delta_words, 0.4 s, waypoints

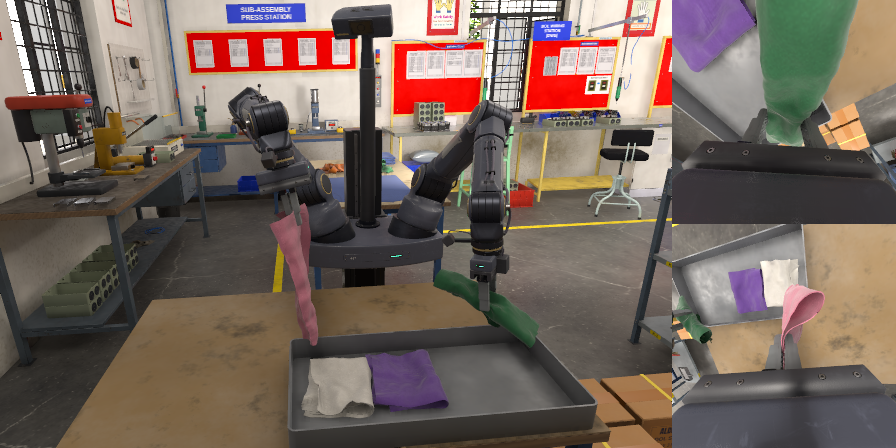R -97 293 910, 21 97 -11, -98 21 -2, 3. L 342 499 904, 8 99 -6, 55 0 84, 46. Base. Camera 665, -1 32 95, 100 3 0

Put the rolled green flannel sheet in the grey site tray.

R right 0 tipaway 0 close 2 L left 3 down 6 near 27 cw 16 close 9 B500500500
